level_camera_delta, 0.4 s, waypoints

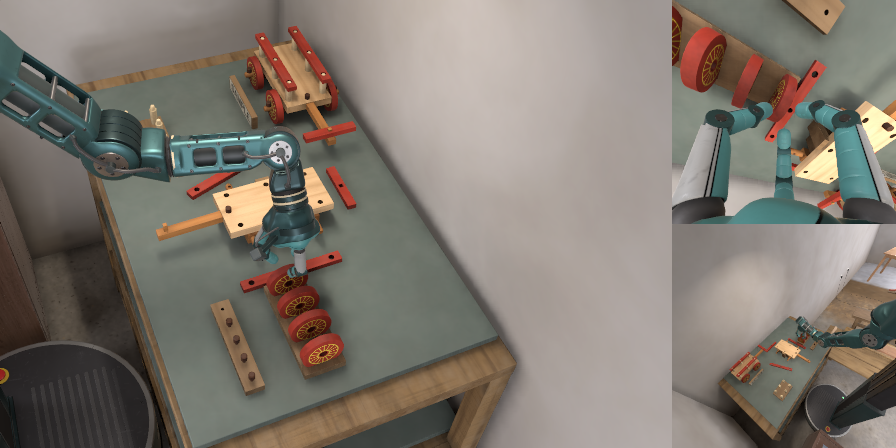R -11 1117 866, -4 100 8, -41 -9 91, 33, tips 0 -25 153, 21 12 152, -22 13 153. Base. Camera 2040, 5 76 65, 100 -7 0

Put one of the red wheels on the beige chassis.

R499510502500500500499t500502500i499499500m502499500 B500500500
